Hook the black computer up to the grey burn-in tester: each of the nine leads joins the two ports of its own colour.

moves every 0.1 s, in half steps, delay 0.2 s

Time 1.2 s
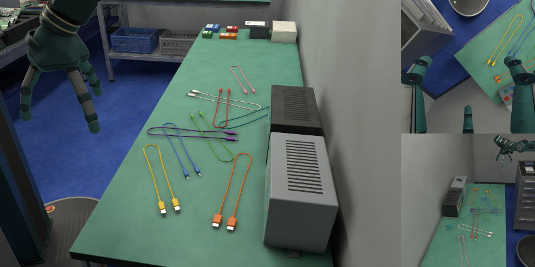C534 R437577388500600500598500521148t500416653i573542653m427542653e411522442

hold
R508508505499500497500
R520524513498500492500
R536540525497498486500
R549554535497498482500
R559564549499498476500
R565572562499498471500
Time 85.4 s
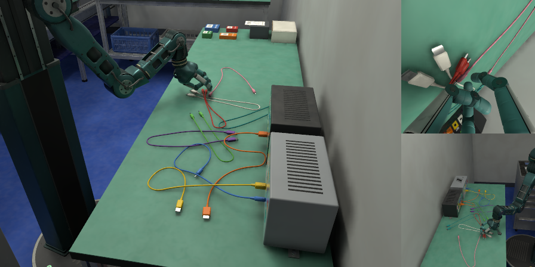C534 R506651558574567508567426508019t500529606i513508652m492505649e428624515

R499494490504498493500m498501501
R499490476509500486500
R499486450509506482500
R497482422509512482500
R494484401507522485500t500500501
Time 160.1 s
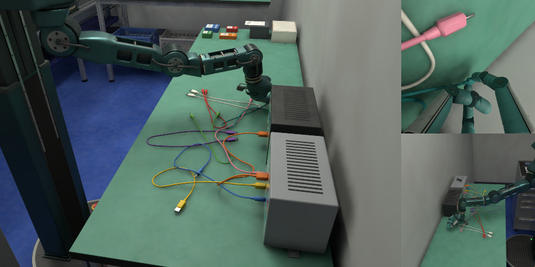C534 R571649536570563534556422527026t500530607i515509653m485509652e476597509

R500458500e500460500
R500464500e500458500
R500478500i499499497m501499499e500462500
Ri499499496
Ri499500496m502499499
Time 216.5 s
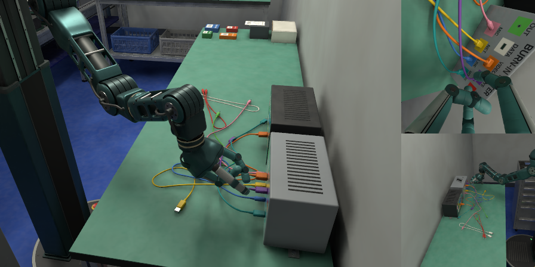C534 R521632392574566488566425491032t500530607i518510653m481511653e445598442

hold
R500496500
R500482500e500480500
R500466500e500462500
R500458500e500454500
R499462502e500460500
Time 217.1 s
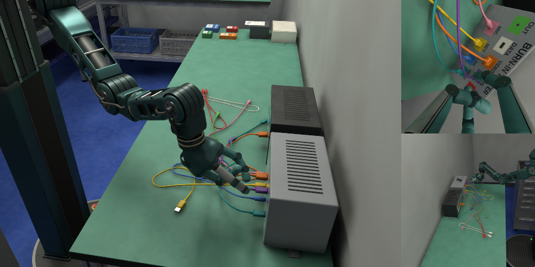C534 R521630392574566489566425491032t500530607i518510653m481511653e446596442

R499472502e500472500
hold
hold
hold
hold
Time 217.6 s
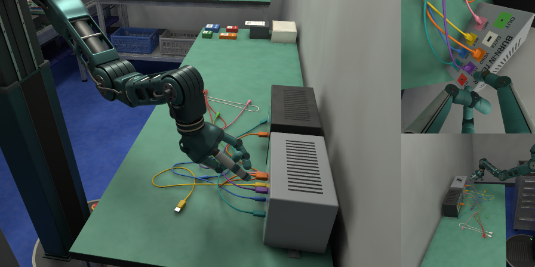C534 R521622392574566489566425491032t500530607i518510653m481511653e445588442

hold
R498500522496500495500
R495500549491498487500
R491504575489492484500
R488504594486482482500
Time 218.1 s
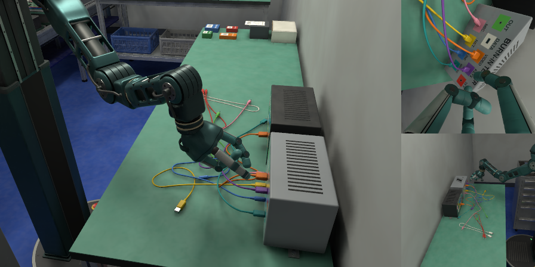C534 R520622397577563487563422493032t500530607i518510653m481511653e443594447

R486504609486472482500
R484502620487466483500
R484500622488462485500
R486500624489458488500
R488500625491456492500
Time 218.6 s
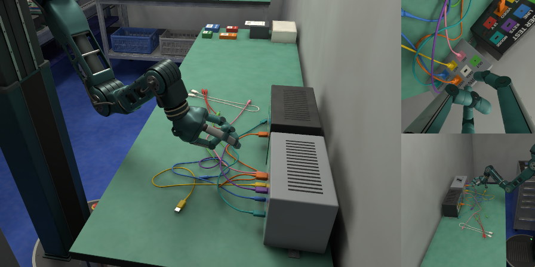C534 R517622424587550499550414515032t500530607i518511653m481511653e433610462

R488502625492456495500
R488502625492458497500
R488502625494456498500
R488502625496456500500
R488504625497456501500
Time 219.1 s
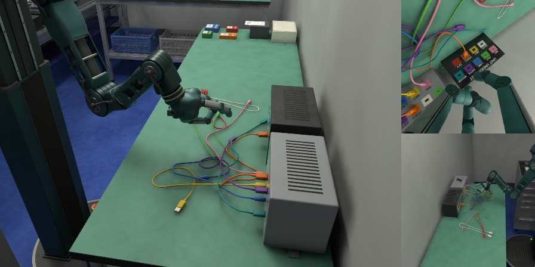C534 R513622463582546533531415542032t500530607i518511653m481511653e424619477

R489506626497456501500
R490508624496456500500
R490512624496456500500
R489514626496458502500
R489518626496458502500
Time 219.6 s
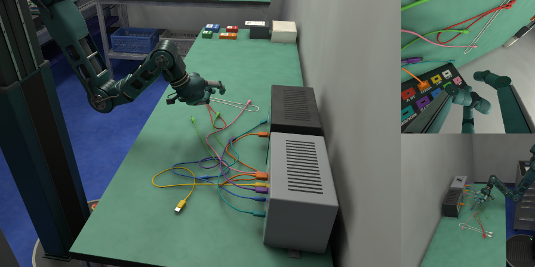C534 R509624499563548561511417555032t500530607i518511653m481511653e423620486

R492522625496458502500
R493528623497460505500
R492534622495462508500
R491542620493466512500
R491550615491472518500
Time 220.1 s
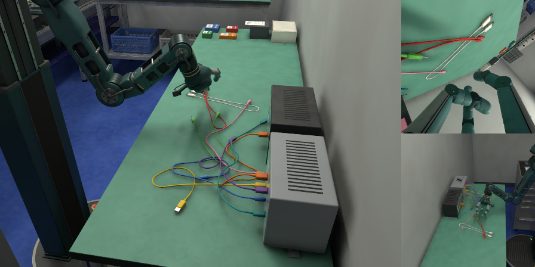C534 R506632534533554578493419559032t500530607i518511653m481511653e428619495

R491552596487482528500
R495548572483492532500
R497540543486498526500
R498532522489500517500
R497518508495500508500
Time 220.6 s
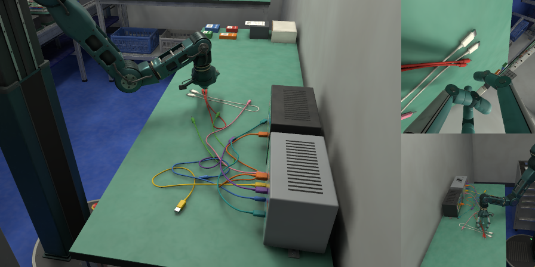C534 R503645557507567574502426567032t500530607i518511653m481511653e439612507

hold
hold
hold
R497514501498504499500
R493528503498506499500
R493532503500504500500
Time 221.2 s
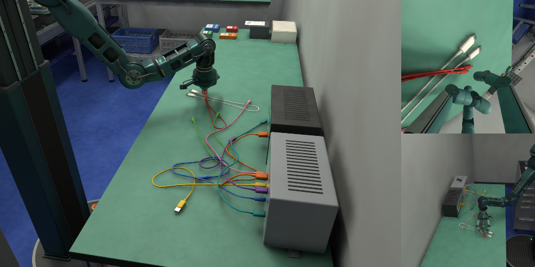C534 R503648558505569572505428569032t500530607i518511653m481511653e440611508

R497528501500502500500
R500518500
R500510500
R503506499i501500500
R506506499i501500499
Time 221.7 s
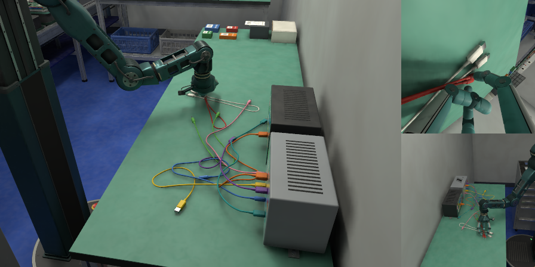C534 R502655559507570572506428569032t500530607i518511653m481511653e438613508

R507504500
Ri498499499
Ri496498499
Ri493496499
Ri491495499
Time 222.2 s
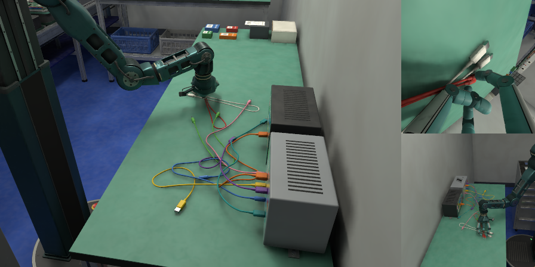C534 R503656558506569572506428569034t500530607i521512652m481511653e439612508

R503494499i490494499
R506486499i491495498
R514490497m500500499
R522498495i500500498m501499499
R515504495i507504499
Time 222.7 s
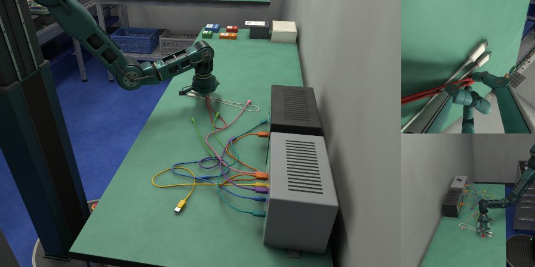C534 R504654558507570571506428569028t500530607i513507652m481511653e440611508

R506508499i510506499
R502510501i512507499
R502508501i506503501
R507504500i499499502
R514500500i495497502
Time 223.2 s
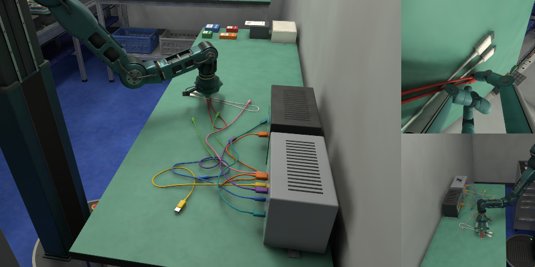C534 R506655558507570571506428569036t500530607i524514651m481511652e441610508

R520500498i492495501
R521502497i488493500
R524504499i486492498
R522506499i486492497
R517496499
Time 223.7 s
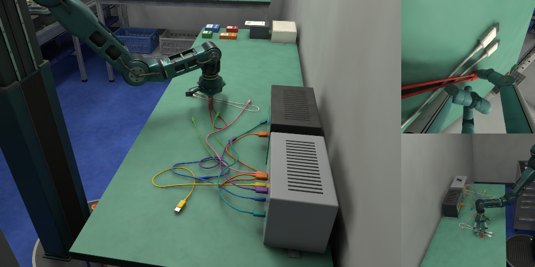C534 R510655557506569572506428569036t500530607i524514656m481511652e446607508

R508484498
R503470499i490494497
R500462500i495497498
R500472500
hold
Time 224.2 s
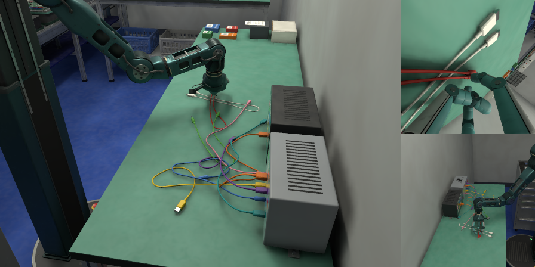C534 R513650557507570571507428569025t500530607i510506652m481511652e447606509

hold
hold
R500500500
hold
R497500501
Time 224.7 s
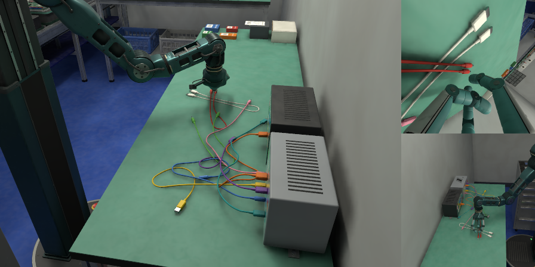C534 R513648557507570571506428569024t500530607i509505651m481511652e448606509

hold
hold
hold
R487506506
R474512512500502500500
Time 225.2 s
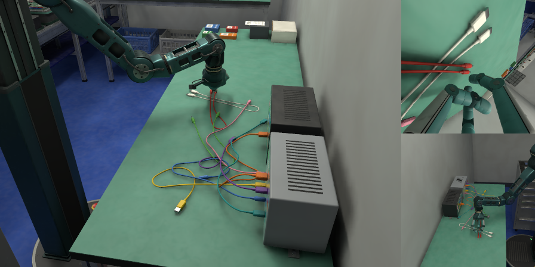C534 R512648557507570571506428569024t500530607i509505651m481511652e447606509

R468514513
R471514512500502500500
R481520507
R494524501
R500522500
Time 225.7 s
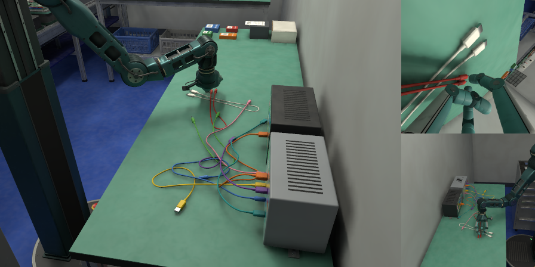C534 R506652560508570571507428569024t500530607i509505651m481511652e441610509

R501516498
R506508499
R508506498m499500501
R514506497m498501502
R518506497m497502502
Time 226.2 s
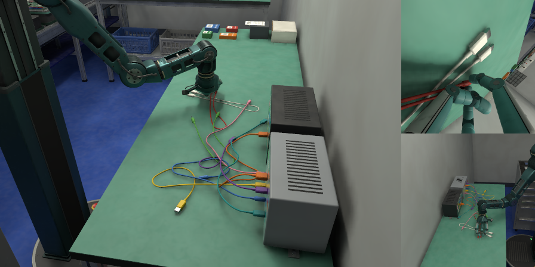C534 R506655560508569572507428569023t500530607i509505651m483510652e442610509

R514508497499502502500m495503503
R509508496m492505504
Rm493504503
Rm497502500
Rm502499498
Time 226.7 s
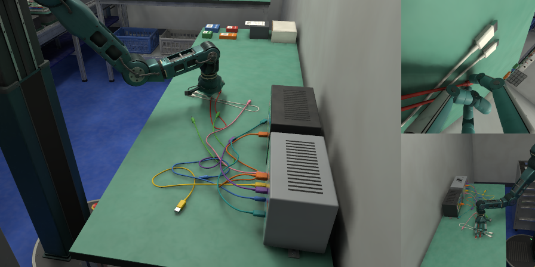C534 R509656560508569572508428569027t500530607i509505652m478513655e443609509

Rm505497496
Ri493496499m511494498
Ri490494496m513492498
Ri485492494m512493499
Ri483490491m513493498
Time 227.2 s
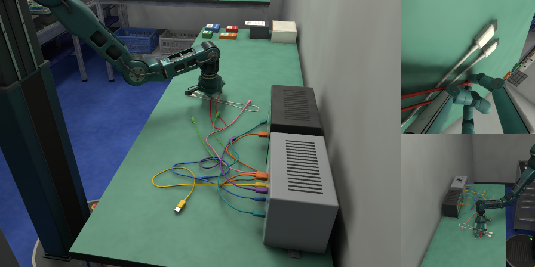C534 R509655560508570571508428569023t500530607i508505652m483510653e443609509

Ri481489488m514492496
Ri482490487m516491495
Ri485491488
Rt500500499i487492490
Ri488493491
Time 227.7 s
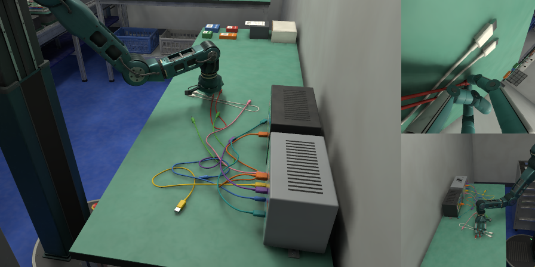C534 R509655560508569572508428569020t500530607i505503653m484509656e443609509

Ri489493491m515491493
hold
hold
R498484496
R499462490500500500500
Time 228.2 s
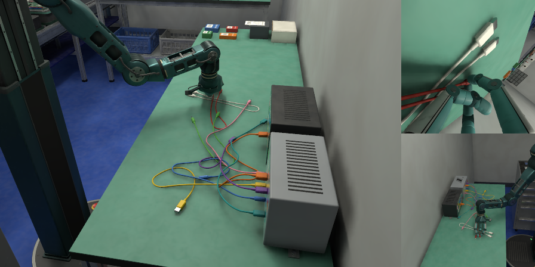C534 R509655560509569572508428569020t500530606i507504652m485509656e443609509

R505444470504504493500t500500501i501500500
R508436446509512486500t500500499i503502502
R510442421511530483500
R507468440506526490500
R502492478502510497500
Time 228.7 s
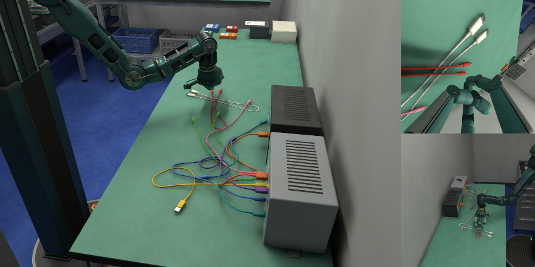C534 R511641548523565573509424564013t500530605i505503650m492504653e439613503

Rt500500501
hold
Rt500500501
Rt500500501
Ri505503502m501500499
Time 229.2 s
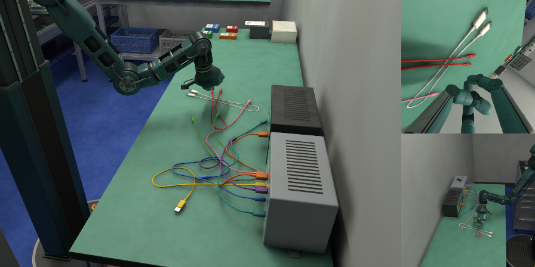C534 R512640546527564572511423563013t500530606i506503651m493504653e438614502

Ri511506500m490506499
Rt500500499i511506500
Ri512507500m490506499
Ri511507502m487507501
Ri508505501
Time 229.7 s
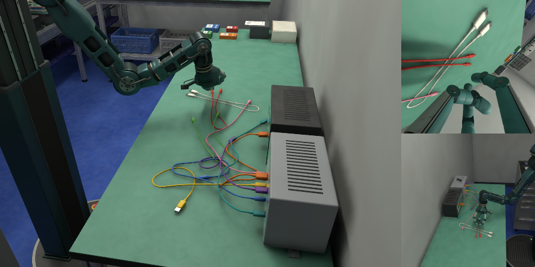C534 R511640546527564572511423563028t500530606i517510651m485509652e438614502

hold
Rt500500501
hold
hold
hold
hold
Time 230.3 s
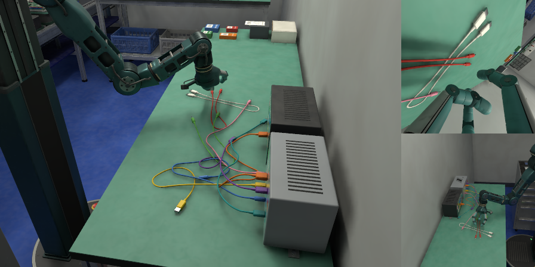C534 R511640545527564572511423563042t500530606i525514652m475514653e438614502

hold
R500482500502500497500
R500466504504498493500
R497460519502488494500
R496468536499476497500
R498500553494462506500
R498536560488456516500
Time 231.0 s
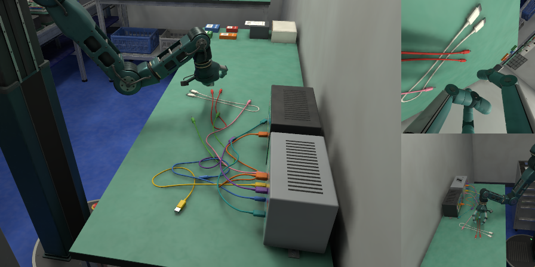C534 R511633548525562575504422563042t500530607i525514652m475515653e440612504

R498554544487470518500
R498560522490486515500
R497550508495496508500
R499534502
R500516500
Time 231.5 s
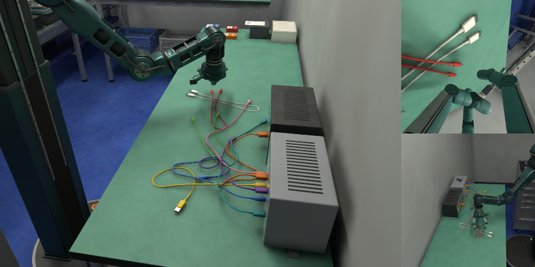C534 R510644559496569572496428569042t500530606i525514652m475515653e449604510

hold
hold
hold
hold
Ri492495500m508495500
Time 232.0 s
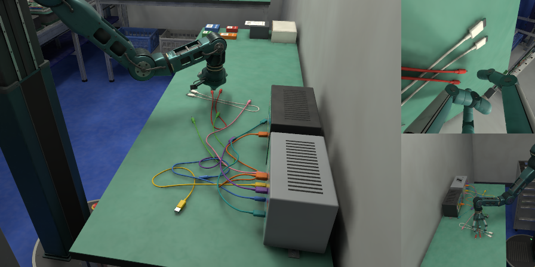C534 R510648559497569572497428569042t500530606i525514652m475515653e449605510

hold
hold
hold
hold
hold
hold
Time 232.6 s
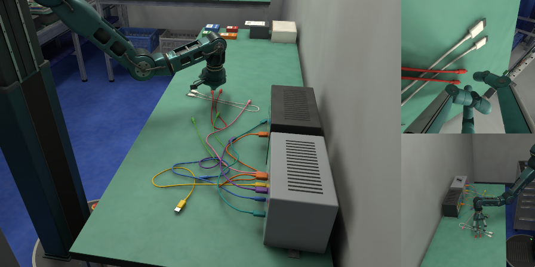C534 R510647559497569572497428569030t500530606i517510652m483510653e449605510

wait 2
R498516499500508500500
R496530500500514500500
R496534500500510500500
R500528500
R500522500
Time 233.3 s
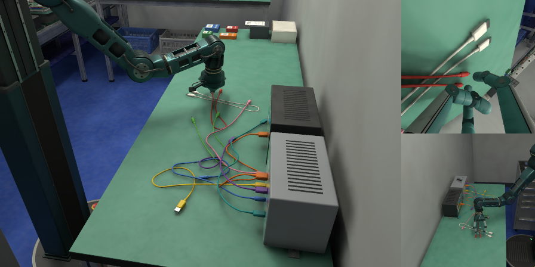C534 R509652559501569572501428569029t500530606i517510652m483510653e446607510

R500514500
hold
hold
hold
hold
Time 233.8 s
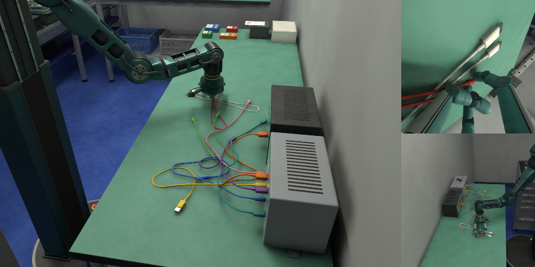C534 R509656559502569572501428569029t500530607i517510652m483510653e446607509

R500498500
hold
hold
hold
Ri491495500m508495500
Ri487493498m513492497
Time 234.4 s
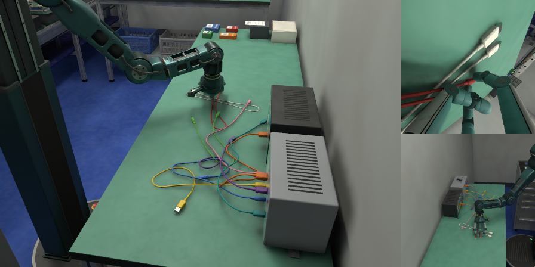C534 R509656559502569572501428569029t500530607i517510652m483510653e446607509

Ri488493497
Ri488493495m513493494
Ri485491492m515491492
hold
hold
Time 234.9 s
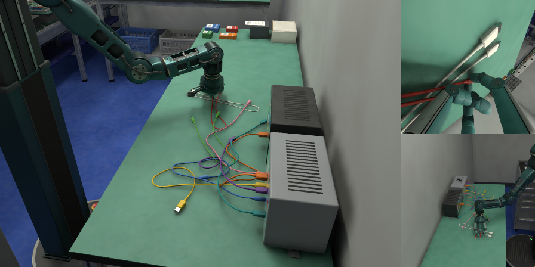C534 R509655559502569572501428569021t500530607i511507653m488507654e446607509

hold
hold
R502478494
R504458486500502500500
R509450459500508500500
R513454428503518499500
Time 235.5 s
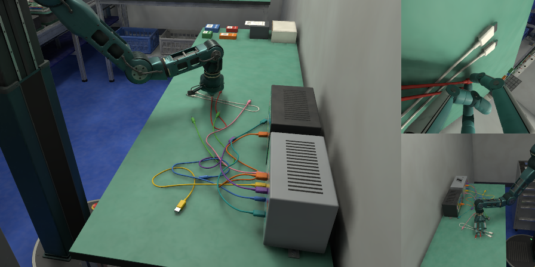C534 R510651558502569572502428569020t500530606i511506653m489506654e446607509

R515468398505538496500
R516484380506556494500
R515496375505566496500
R517500376504570498500
R517500379504572498500
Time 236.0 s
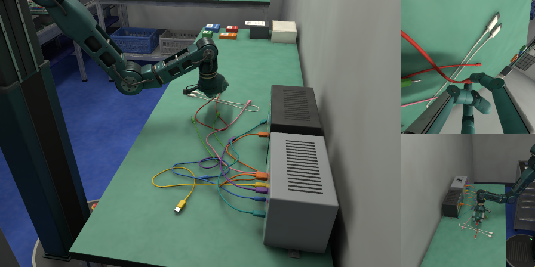C534 R514644530533566567526425561020t500530607i511506653m489506654e438614497

R518500381504572498500
R520502382503570499500
R522502382503570499500
R524500383502572501500
R526500384501572503500
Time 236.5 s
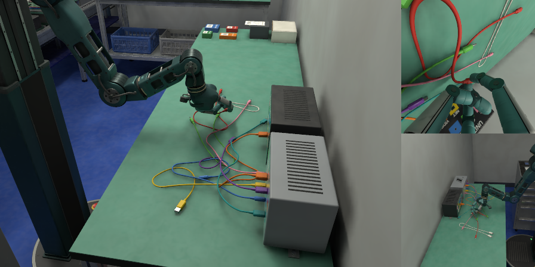C534 R521644496570564533557423529020t500530606i511506653m489506654e430618489

R530500384501568503500
R534500386501560503500
R537504403499542502500
R542506425500522500500
R540508452500508500500
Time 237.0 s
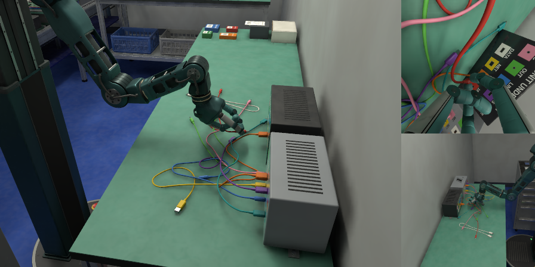C534 R530644464575565491565424492020t500530607i511506653m489506654e437614483

R532506475
R519504493
hold
hold
hold
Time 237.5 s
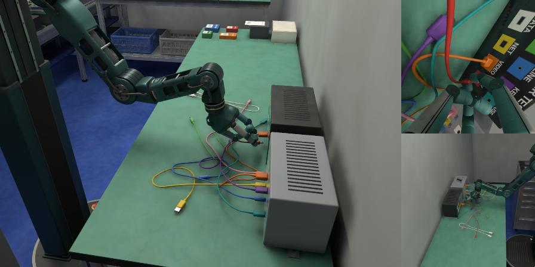C534 R537646457575565488565424490020t500530606i511506653m489506654e443610479

R500500500
hold
hold
R508498498500502504500
R515496498501502510500
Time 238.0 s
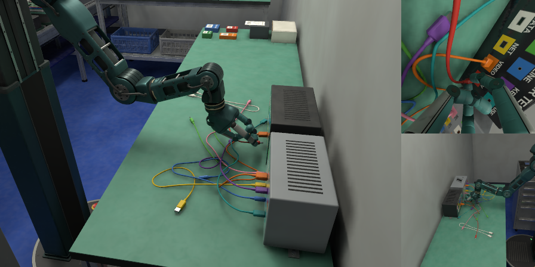C534 R537646457575565488564424490020t500530607i511506653m489506654e443610479

R515498498
R511500497501500503500
R508500498
R508498498
R508498498
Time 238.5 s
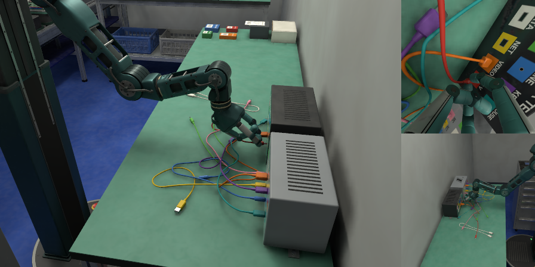C534 R540646456571569488568428489020t500530606i511506653m489506654e448606478

R510500499
hold
hold
hold
R511500497
R517502496
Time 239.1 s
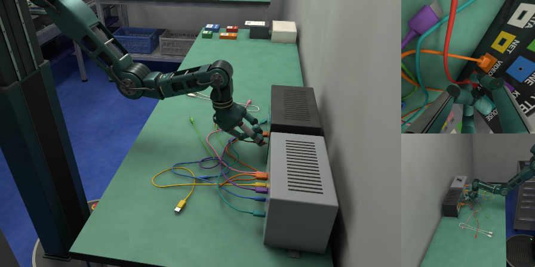C534 R541645456571569488568428489020t500530606i511506653m489506653e449605478

R519500496
R522500495
R525502494
R527502495
hold
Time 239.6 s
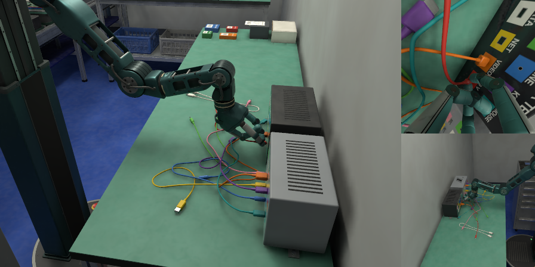C534 R543645456571569488568428489020t500530606i511506653m489506653e451603478

hold
R514500497t500500499
R508500498
R507500497
hold
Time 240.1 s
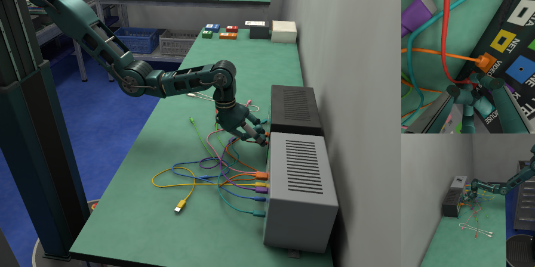C534 R542645456571569488568428489020t500530606i511506653m489506653e451603478

hold
Rt500500501i503502499m497502499
Ri510506499m490506499
hold
Ri511506499m489507499
Ri506503501m494503501
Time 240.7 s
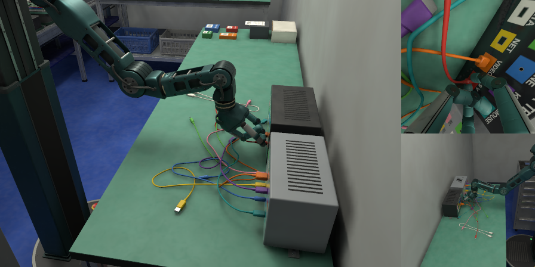C534 R543645456572569488568427489024t500530606i514508652m487508652e451603478

Rt500500499i504502503m496502503
Ri498499503m502499503
Ri493496502m507496502
Ri490494501m509495501
Ri491495500m508495500
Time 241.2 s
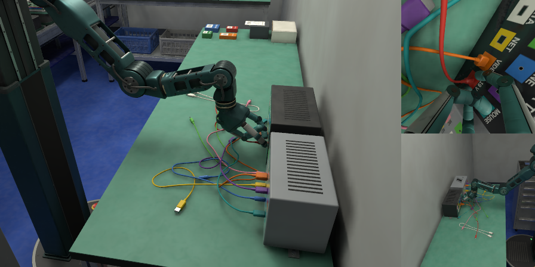C534 R543645456572569488568427489033t500530606i520512654m481511653e451603478

Rt500500501m503498500
Ri501500498m497502499
R497500501i508504499m491505499
R481492507i510506498m490506498
R464482520i510506498m495503499
